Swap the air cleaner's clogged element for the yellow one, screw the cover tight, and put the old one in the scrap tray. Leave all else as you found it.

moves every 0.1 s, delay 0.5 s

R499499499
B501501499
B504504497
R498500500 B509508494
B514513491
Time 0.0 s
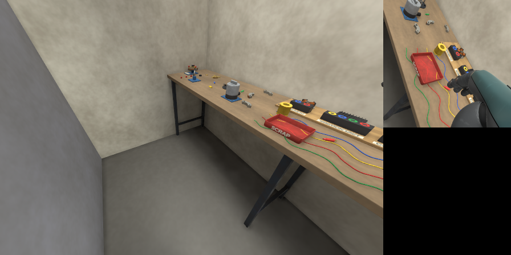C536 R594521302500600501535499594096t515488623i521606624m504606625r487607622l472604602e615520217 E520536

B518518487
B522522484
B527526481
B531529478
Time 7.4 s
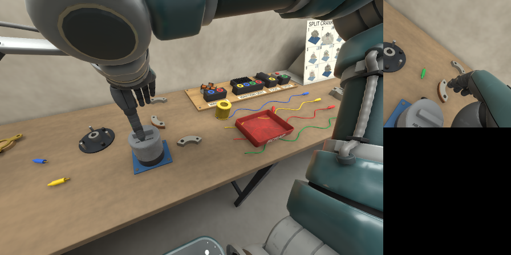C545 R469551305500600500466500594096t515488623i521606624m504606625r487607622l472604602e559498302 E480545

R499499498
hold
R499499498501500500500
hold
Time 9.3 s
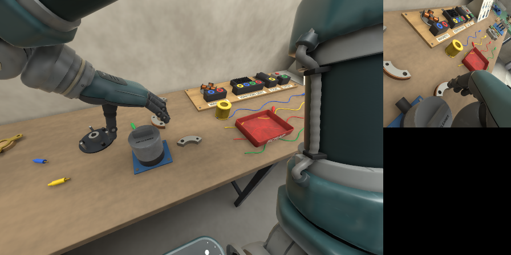C545 R469556307500600500591500541096t515488623i521606624m504606625r487607622l472604602e523487290 E480545

hold
hold
hold
hold
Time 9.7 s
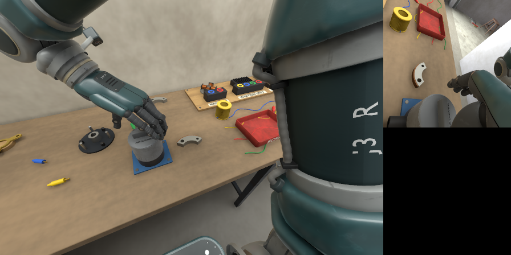C545 R469559307501600500598499480096t515488623i521606624m504606625r487607622l472604602e514485282 E480545

R501501498
hold
hold
hold
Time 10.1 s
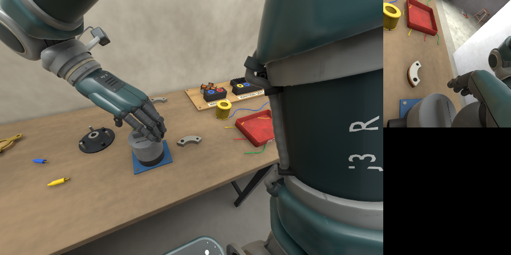C545 R469559307501600500597499477096t515488623i521606624m504606625r487607622l472604602e513485281 E480545

R501508499t500502501i500498501m500497500r500497500l500498501
R502517499t500505501i500495501m500495500r500495500l500497502e496502501
R503522499t500504501m500495500r500495500e494502500
R502520498t500506501i500494500m500495500r500495500e494502500
R501513498t500506500i500495500m500495500r500495500l500497502
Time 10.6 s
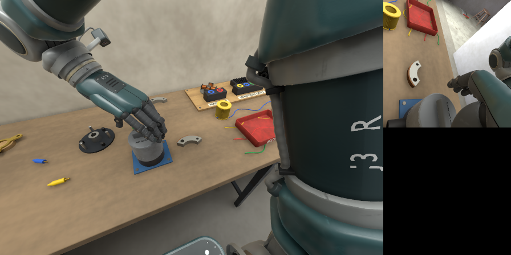C545 R470559307501600500597499478096t515488623i521606624m504606625r487607622l472604602e514485281 E480545

R501505499i500495500m500495500r500495500l500496502
Rt500504500i500495500m500495500r500495500
R500499499t500505500i500495500m500495500r500495500l500498501
Rt500505500i500495500m500495500r500495500l500498501
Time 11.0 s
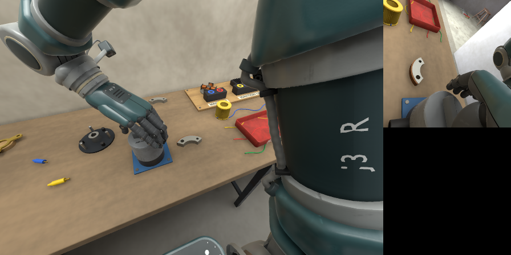C545 R471566307501600500597499478092t515493624i521599625m504600625r488600622l472601604e512485281 E480545

Rt500502500i500495500m500495500r500495500l501498501
Ri500499500m500499500r500495500l501496502
Rt500516501i500492501m500497500r500496500l501492503
Rt501533498i500484500m500493500l500493502
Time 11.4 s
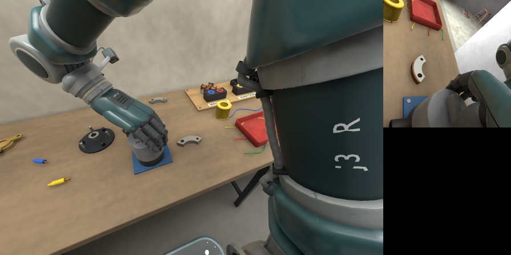C545 R471568307501600500597499478078t515500624i521592625m504594625r488594622l472598606e512485282 E480545

R499500499500498500500t502544493i499477499m500488499
R500500499500487500500t502542493r500499500e508503510
R500500499500474500500i499476499m500487499r500494500e518507524
R500500499500457501500t499540493i500475498m501487499e526509530
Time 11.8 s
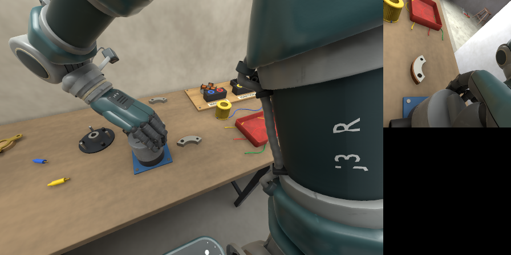C545 R471568307501600500597499478076t515501624i521591625m504592625r488588622l473594607e512486282 E480545

R499500500501445501500t496540493r501494500
R498499499501438501500r501496500
R498499498501437500500
R498499498500438500500
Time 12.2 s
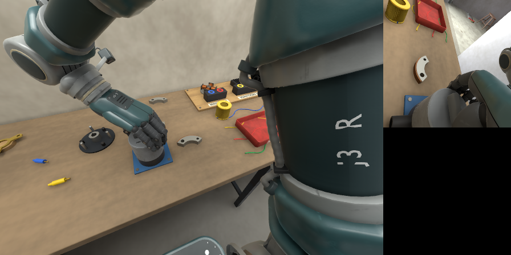C545 R471568307501600500600499494072t520505625i520591625m503591625r487586622l472588609e515487286 E480545

R499499498500438501500e548505513
R500499497500438501500
R500499497500438501500t500542493i500478499r500495500
R501500498500438501500e564530525
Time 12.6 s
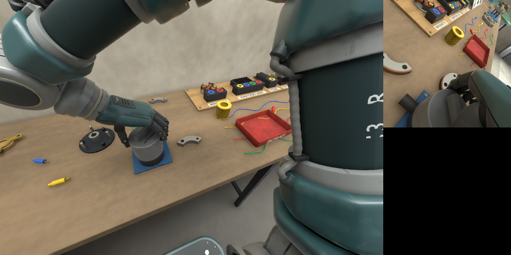C545 R470568307501600500574499567072t516504625i521590625m503591625r488586622l472588609e526487291 E480545

R501500498500439501500
R502500498500441500500
R502500499499444500500e551548519
R502500499499447500500
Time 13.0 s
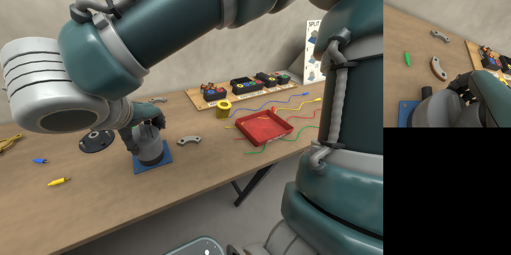C545 R469567306500600500497500600072t515503625i521590625m504591625r488586622l472588609e547491298 E480545

R502500500499449500500e527558524
R503501500499450500500e515562527
R503501501499450500500
R503501501499450500500
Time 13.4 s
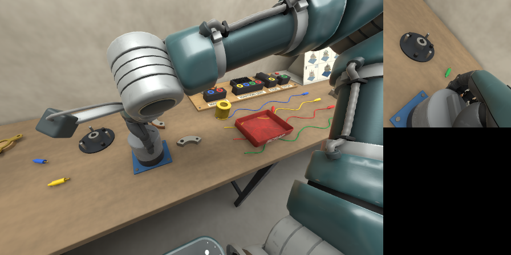C545 R469567305500600501424500565072t516504625i521590625m504591625r488586622l472588609e569507307 E480545

R503501501499448499500
R503501501498444499500t498540493i499476499m501487499
R502501502498440499500e460522521
R502501502499438499500
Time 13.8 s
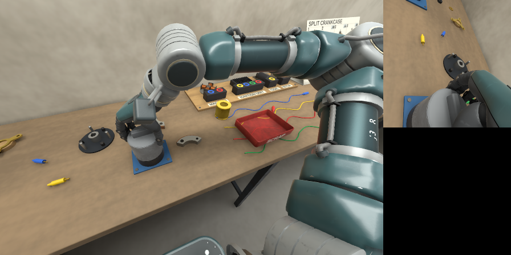C545 R470567304499600501400499501072t516504625i522591625m504592625r487586622l472588609e576528316 E480545

R501501502499437499500e445511516
R501501502499437499500e442504511
R500500502500437499500e442498506
R500500502500437499500e445492501
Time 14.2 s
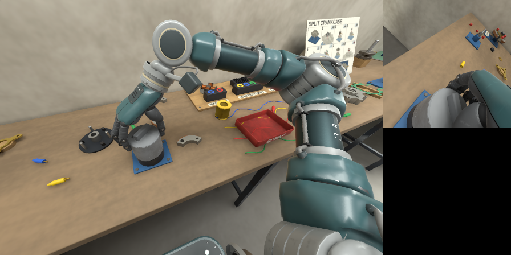C545 R471567305499600500426499432072t515505625i522592625m504593625r487587622l472588609e566539324 E480545

R499500501500439498500t503539493i499475498m501485498r501494499e455464491
R498500500501442498500e465433478
R498500499501444499500t505540493e470418465
R498499500500442500500e472427460
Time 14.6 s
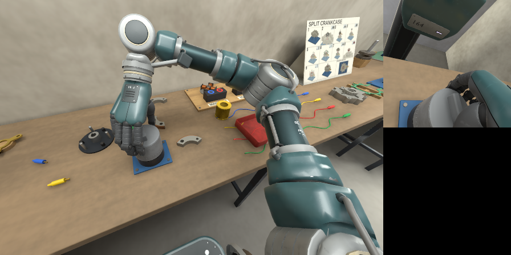C545 R472567306498600500504500400072t512505625i521591626m504593625r487588622l472588609e545542328 E480545

R498499500500444500500t505542493i499478498m500488499r501494500e478449465
R499499500500454500500e486471477
R499499499500468500500e494487489
R500499499500484500500
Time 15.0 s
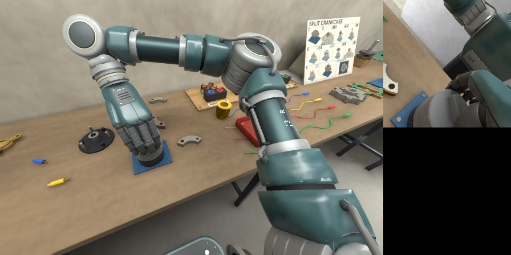C545 R471567307500600500575500434072t513504624i521590625m504591625r487587621l472588609e529520321 E480545

hold
hold
Rt503536495i499481499m501490499r500496500
R501498499t501515500i499492500m500496500r500498500
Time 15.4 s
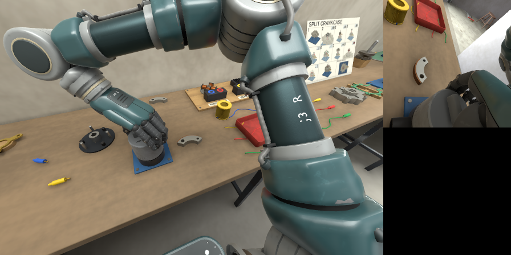C545 R471567307501600500600499492072t514503624i521589625m504591625r488586621l472588609e524506311 E480545

R500497500t500499500i500501500m500501500r500501500
R500496499l500501500e500497498
R500495499500502500500t500499500i500502500m500502500r500502500e500496497
R500496498500504501500i500503500m500503500r500503500l500503500e501497497
R500498498499514500500t500497500i500505500m500505500r500505500l500505498e501500499
R500499499500526500500t501492500i500509500m500509500r500513500l500511495
R501500499500542500500t501487498i500511499m500511500r500517500l500511495e506502504
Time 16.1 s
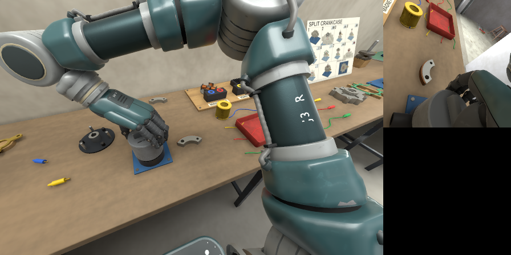C545 R471567307501600500600499497076t514500624i521590625m504592625r487586622l472588609e523505310 E480545

R501501498500554500500t501492498i500508499e517509511
R502501498500561500500t500497499i500504499l499507496
R502501497500562500500e536514515
R501500497500562500500e547525520
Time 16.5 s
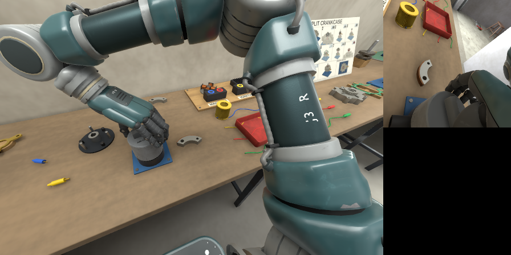C545 R471565307501600500599499484084t514497624i521595625m504596625r487591622l473591608e523504309 E480545

R501500496500562500500e555540525
R501501497500562500500e559548522
R500500496500562500500e559544513
R499500496500562501500
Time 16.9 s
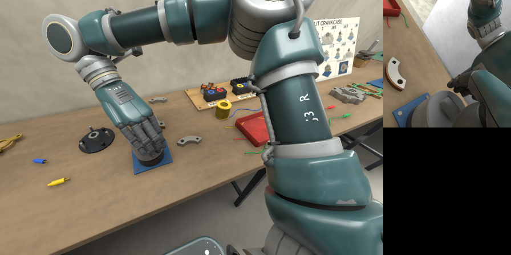C545 R471566307501600500570500429096t515487623i521605624m504606625r487606622l473601604e529506312 E480545

R498499496500563501500
R497500496501563501500e548482473
R497500496501561501500e538471467
R497500497501557501500e526463464
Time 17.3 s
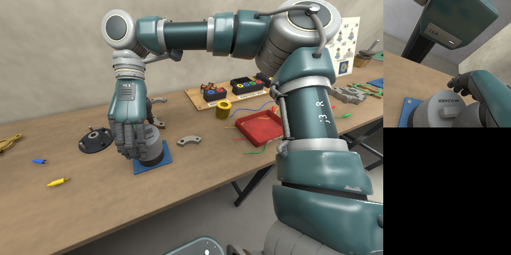C545 R472566306501600500481500402096t515487623i521605624m504606625r487606622l473601604e555523321 E480545

R496499498501553501500
R496499498501550500500e499448456
R496499498501548500500e485440448
R497499498501548500500e472437439
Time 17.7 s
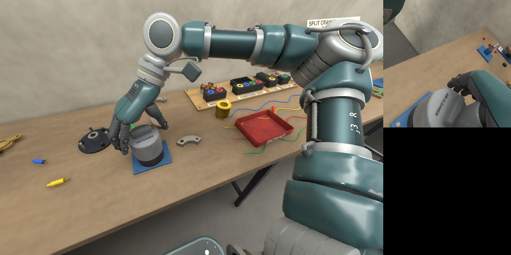C545 R471566305500600499413500451096t515487623i521606624m504606625r487606622l473601604e573518312 E480545

R497500499501549500500
R498500500501550500500
R498500501501554499500e447466453
R498500501500558499500e450484484
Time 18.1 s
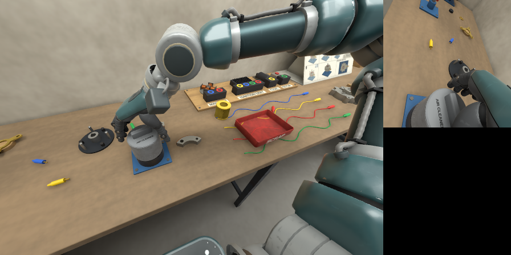C545 R470566305500600499402500522096t515487623i521606624m504606625r487606622l473601604e573498295 E480545

R498501501500561500500e453499514
R499501502500562500500e454510534
R499501501500563500500e455519545
R500501500500563500500e457528553
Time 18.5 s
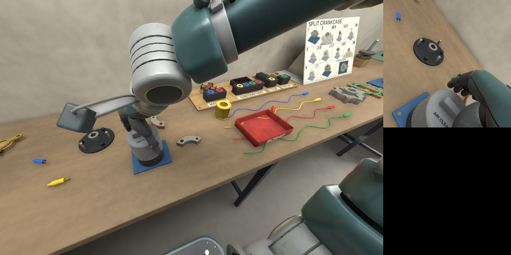C545 R469566305499600500438500578096t515487623i521606624m504606625r487606622l473601604e555478272 E480545

R501501500499562499500e460528543
R502501500499562499500
R502500499499562499500
R502500498499562499500
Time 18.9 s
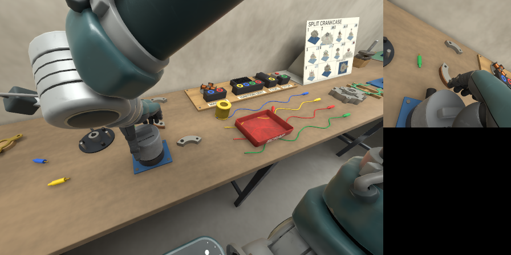C545 R469566307500600501517499599096t515487623i521606624m504606625r487606622l473601604e537480281 E480545

R502501499499555499500e475500488
R501501499499543499500e474491471
R500499498500527500500e478489469
R499499498500513501500
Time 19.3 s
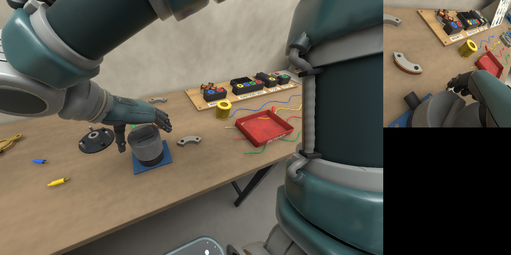C545 R470567307500600501586499551096t515487623i521606624m504606625r487606622l473601604e522487291 E480545

hold
hold
hold
hold
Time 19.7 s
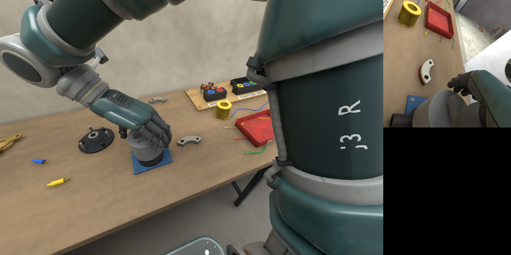C545 R471567307501600500599499489096t515487623i521606624m504606625r487606622l473601604e515486285 E480545

hold
hold
hold
hold
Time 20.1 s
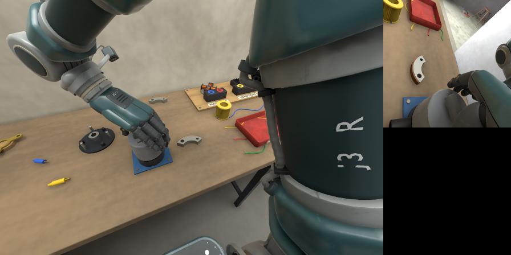C545 R471567307500600500597500477096t515487623i521606624m504606625r487606622l473601604e512485282 E480545

Rt500508501i500494501m500497500r500498500l500497502
Rt500511501i500490501m500495500r500495500l500495503
Rt500509501i500492501m500495500r500495500
Rt500507500i500494500m500494500r500495500l500496502
Rt500507500i500494500m500495500r500495500l500495502
Rt500507500i500494500m500495500r500495500l500495502
Rt500501500i500494500m500495500r500495500l500495501
Ri500499500m500495500r500495500l500495501
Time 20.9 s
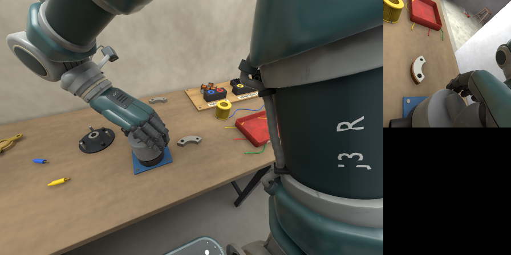C545 R471567307500600500597500478087t515497624i521596625m504601625r487602622l473595607e512485282 E480545

Rm500495500r500495500l500496500
Rm500495500r500495500l500495500
Rt500516501i500491501m500497500r500494500l500502500
Rt501532498i500483500m500493500
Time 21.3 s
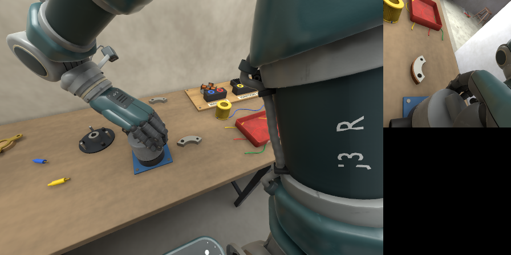C545 R471567307500600500597500478077t515501624i521591625m504595625r487595622l473589609e512485282 E480545

R500500499500498500500t503545493i499476499m500489499
R500500499500488500500m501488499e506503508
R500500499500475500500i499475498m501487499r500494500l500499500e514506519
R499500499500459500500t502542492
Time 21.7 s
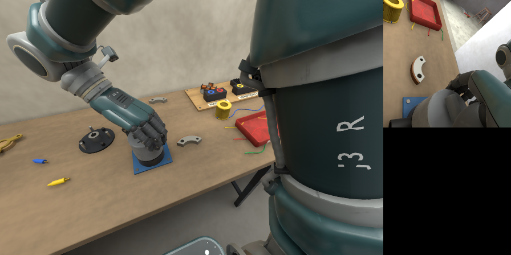C545 R471567307500600500597500478075t515501624i521591625m504592625r487589622l473585609e512485282 E480545

R499500499501447500500r501494500
R498499498501440500500
R499500498500438500500e537502517
R499500498500438500500
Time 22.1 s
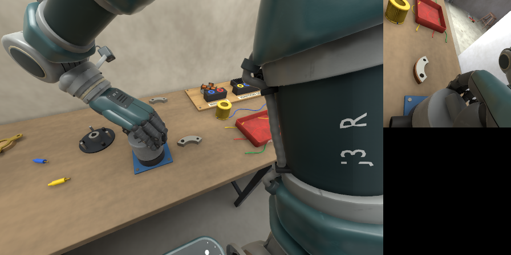C545 R471567307500600500600500494072t516504625i521591625m504592625r487587622l473587609e515486285 E480545

R499500498500438501500
R499499497501438501500
R500500498500438501500t500543492
R500500498500438501500
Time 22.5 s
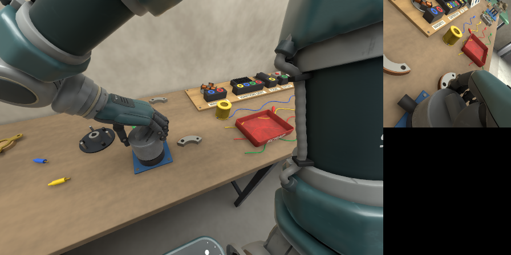C545 R470567307501600500575499566072t517504625i521590625m504592625r487586622l473587609e526485289 E480545

R501500498500438500500e564539525
R502500498500441500500
R502500498500444500500
R502500499500447501500
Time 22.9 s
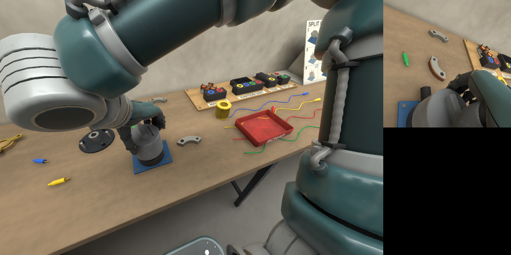C545 R469567306500600500499500600072t517504625i521590625m504592625r487585622l473587609e546491298 E480545

R502500499499449501500e528557523
R503501499499450500500e515559525
R503501500499450500500
R503501500499450500500t498542492
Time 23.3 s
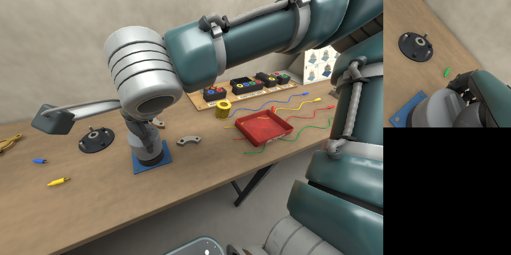C545 R470567305500600500426500567072t517504625i522590625m504592625r488585622l473587609e569507307 E480545

R503501500499448500500
R503501501499444499500
R503501501499440499500e461521520
R502501502498438499500
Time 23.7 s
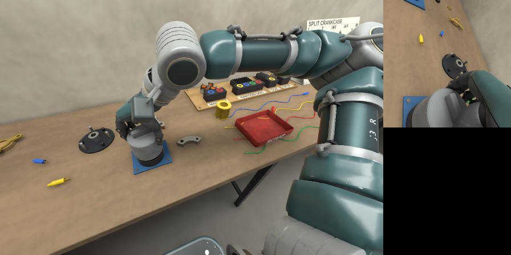C545 R470566304500600501400500503072t517505625i522591625m504592625r487586622l473587609e576528316 E480545

R502501502498437499500i498473498m501485499r501494500
R501501502499437499500e442506512
R501500502500440499500t504540493e445497506
R500500501500444499500
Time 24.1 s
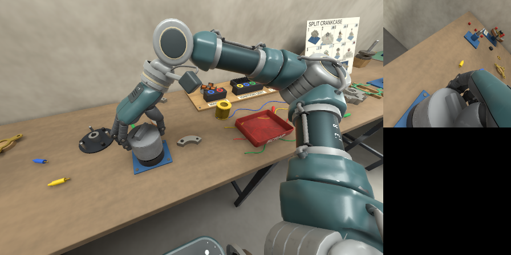C545 R471566305499600501425500434072t514505624i522591625m504593625r487587622l473587609e566539324 E480545

R500500501500447498500e458484497
R499500500500448498500e468447485
R499500500500448498500e473420471
R499500500500446499500t505541492i499474498e472418461
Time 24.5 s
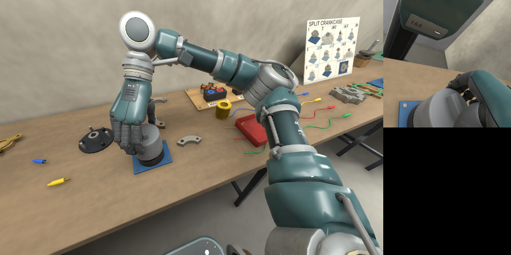C545 R472566306499600500500500400072t512505624i521591625m504593625r487588622l473587609e545542328 E480545

R499500500500442499500e473434459
R499500500501447499500e479457468
R499500500501457499500e488477480
R500500500500473499500
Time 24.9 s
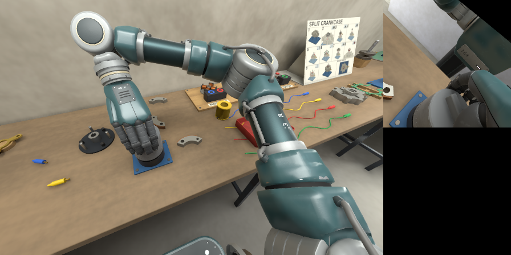C545 R471566306499600500567500425072t514504624i521590625m504592625r487587622l473587609e532525323 E480545

hold
hold
Rt502542494i499477499m501488499
R501499500t501520499i499489500m500494500r500498500
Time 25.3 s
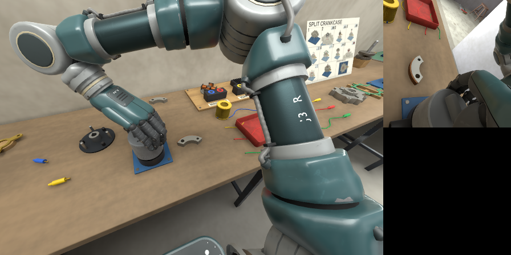C545 R471566307500600500599500487072t516504624i521590625m504592625r487586622l473587609e524506311 E480545

R501498500t500500499i500501500m500500501r500501500e500496497
R501497499t500499500m500501500l500501500
R501496499501502500500t500499500i500502500m500502500r500502500
R501496499t501499500i500502500m500502499r500503500
R500497499500504500500t501499500i500504500m500504500r500504500l500503499
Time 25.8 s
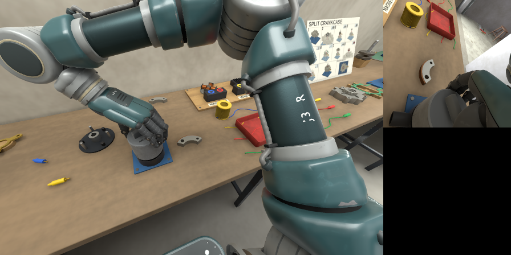C545 R471566307500600500600500498073t516503624i521590625m504591625r487585622l473587609e523505310 E480545

R500498498500513500500t500492500i500508500m500508500r500511500l500510496e499498498
R501499498500526500500t500487498i500509500m501512500r501512500l500512495
R501500498500542500500i500507500r501513500l500511495
R502501499500555500500t500496500i500505499l500507497
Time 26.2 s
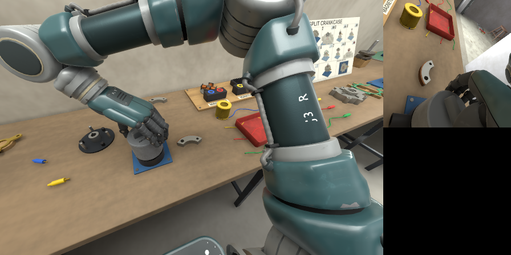C545 R471565307500600500600500496079t515499624i521592625m503594626r487588622l472588609e524504309 E480545

R502501498500561499500i500503499r500505499l500504498
R502500497500562499500t500501501e535512514
R501500497500562500500e546526521
R501501497500562500500e556540525
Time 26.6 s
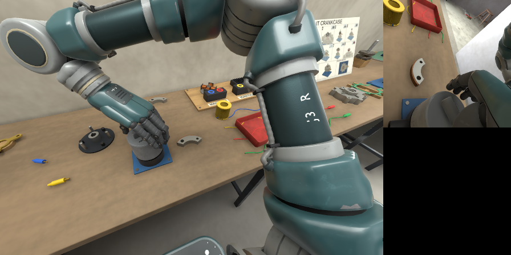C545 R471565307500600500593500464096t515488622i521603625m504605626r488602622l472600604e525504310 E480545

R501501497499562500500e559547522
R500500496500562500500e559542513
R499500496500562500500e557522498
R498500496501562500500e554500484
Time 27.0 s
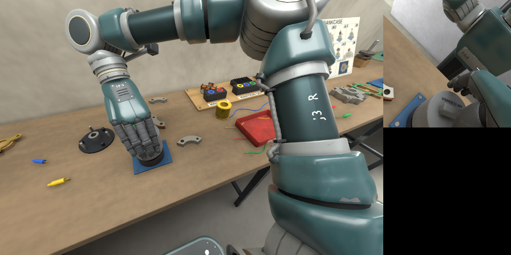C545 R472565306501600500535500406096t515487623i521606624m504607625r488607621l472604602e538509315 E480545

R497499496501563501500e549483473
R497499496501562501500e539473467
R497499497501557501500e527465464
R497500498501552500500
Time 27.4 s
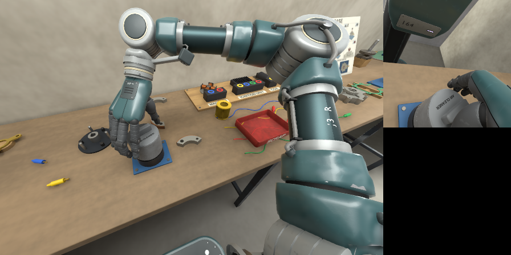C545 R472565305501600499451500413096t515488623i521606624m504607625r488607621l472604602e560523319 E480545

R496500498501550500500e499447454
R496500498501550500500e484437443
R497499498502549500500e469434433
R498500499501549500500
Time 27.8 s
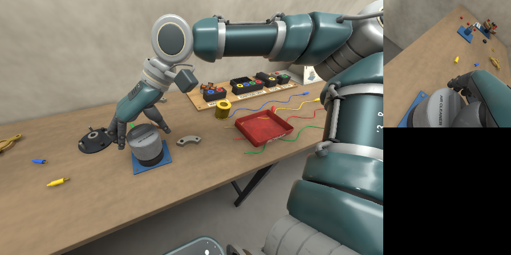C545 R471565305500600499402500478096t515488623i521606624m504607625r488607621l472604602e575513308 E480545

R498500500501550500500e451454439
R498500501500553499500e452472462
R498500501500557499500e454488491
R498501502500561500500e454500516
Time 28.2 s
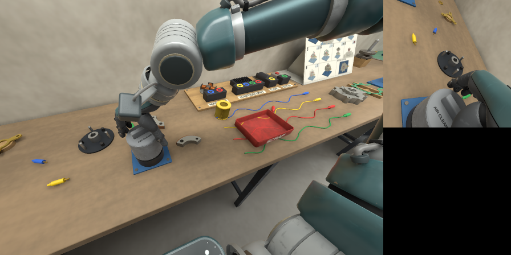C545 R470565305499600499411500545096t515488623i521606624m504607625r488607621l472604602e569490287 E480545

R499501502501562500500e453509533
R499501501500562499500e453518545
R500500501500562499500e456528552
R501501500499563499500e459528543
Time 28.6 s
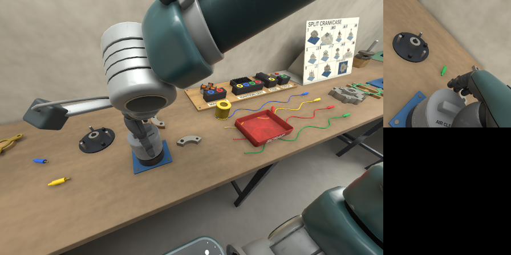C545 R470566306500600500463500593096t515488623i521606624m504607625r488607621l472604602e551477271 E480545

R502501500499563499500
R502501499499562499500
R502500498499562499500
R502501499499555499500e476499488
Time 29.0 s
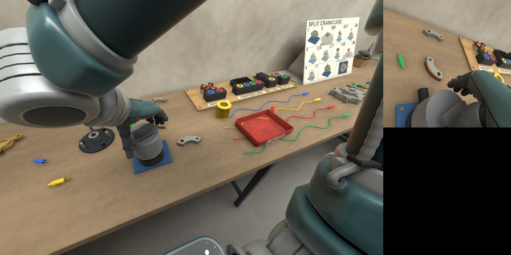C545 R470566307499600501546499589096t515488623i521606624m504607625r488607621l472604602e533483286 E480545

R501501499499543499500e474490470
R500499498500527500500e478489468
R499499498500513500500
R500500500500503500500
